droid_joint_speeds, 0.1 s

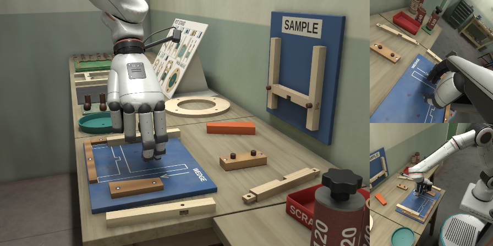R joints -38 26 103 -47 84 115, 502 242 56, 0 15 -99, 1 -99 -15, 42, tips 21 34 176, 34 98 178, 9 98 178, -14 57 94, -30 55 84. Torso joints 501. Base. Camera 394 -496 362, 23 91 -33, 97 -26 -2

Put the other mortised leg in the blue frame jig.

[0.31, -0.26, 0.44, -0.16, -0.16, -0.01, 0.69, 0.000, 0.000, 0.000, 0.000, 0.000, 0.000, 0.000, 0.000, 0.000, 0.000, 0.000, 0.000, 0.000, 0.000, 0.000, 0.000, 0.000, 0.000, 0.00]
